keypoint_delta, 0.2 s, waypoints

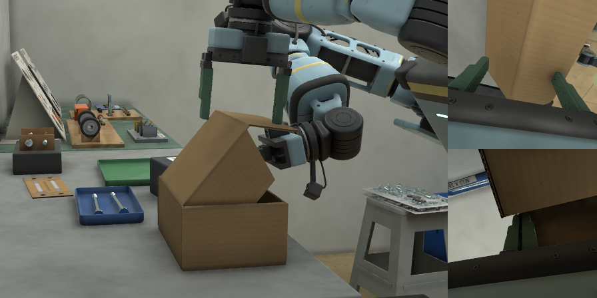R 8 208 1191, -95 22 -21, 21 -3 -98, 2. L 28 111 1056, -8 100 -1, 97 8 24, 100. Base. Camera 320, 0 15 99, 100 -1 0

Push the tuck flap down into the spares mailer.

R499499500501502496499502505 L484536496465497492535503508 B500500500
